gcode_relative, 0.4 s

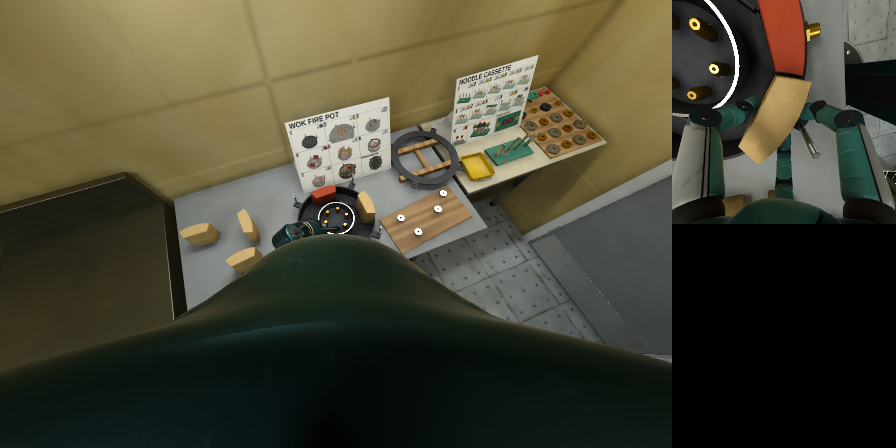R 367 48 93, -6 -22 -97, -93 37 -2, 41, tips 0 -39 153, 21 12 150, -21 12 150. Base. Camera 90 -1 912, 41 -1 -91, -2 -100 0

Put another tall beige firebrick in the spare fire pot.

G91 G1 X0.0 Y0.5 Z9.5 A0.0 B0.0 C0.0 S47.3
M100 (thumb) 0.0 -3.3 0.4
M100 (index) 3.7 1.4 0.5
M100 (middle) -4.3 1.8 0.5
